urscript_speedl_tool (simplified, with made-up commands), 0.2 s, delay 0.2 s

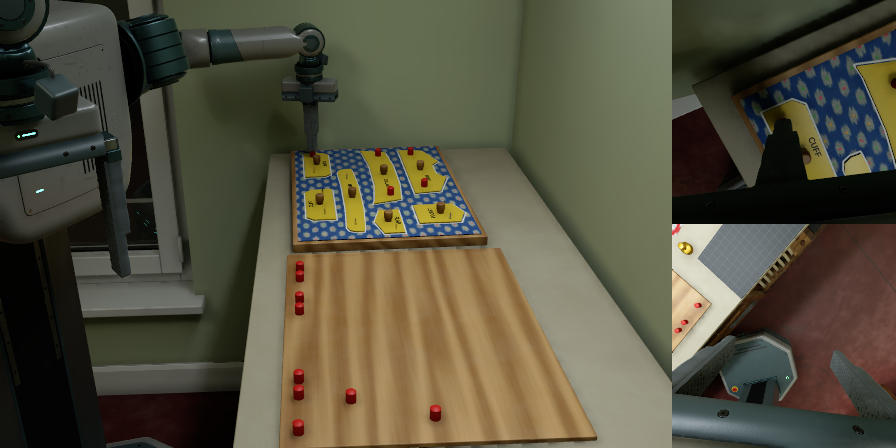R -273 348 623, 0 100 0, -79 0 -61, 128. L -68 622 1796, 1 100 1, 98 -1 -21, 0. Base. Camera 677, -1 42 91, 100 2 0

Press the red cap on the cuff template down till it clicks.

right: speedl(in_tool([-0.001, -0.006, -0.001, 0.00, 0.00, 0.00]), a=5)
right: rq_move(0)
left: speedl(in_tool([-0.012, 0.013, -0.081, 0.00, -0.02, 0.01]), a=5)
left: rq_move(207)
set_base([0.000, 0.000, 0.00])
